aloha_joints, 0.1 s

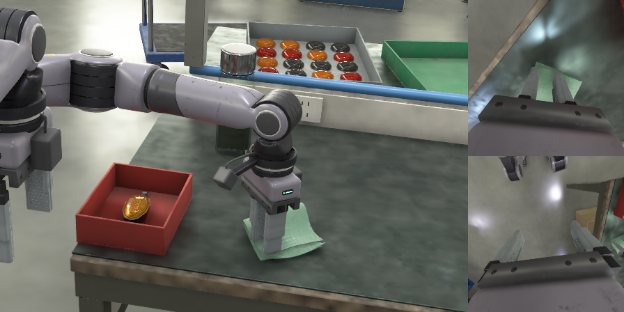R joints 111 3 -81 91 -69 99 -89, 339 37 978, 0 0 -100, 0 100 0, 94. L joints 81 39 -78 54 80 -91 51, 575 378 784, 0 1 -100, -61 79 0, 30. Torso joints 245. Camera 668 -635 1441, -13 88 -45, 98 18 6
[1.416, 0.688, -1.366, 0.938, 1.405, -1.584, 0.889, 0.32, 1.933, 0.051, -1.412, 1.588, -1.201, 1.730, -1.545, 1.00, 0.245]

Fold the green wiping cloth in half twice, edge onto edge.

[1.405, 0.687, -1.364, 0.935, 1.406, -1.577, 0.888, 0.32, 1.933, 0.051, -1.412, 1.588, -1.201, 1.730, -1.545, 1.00, 0.245]
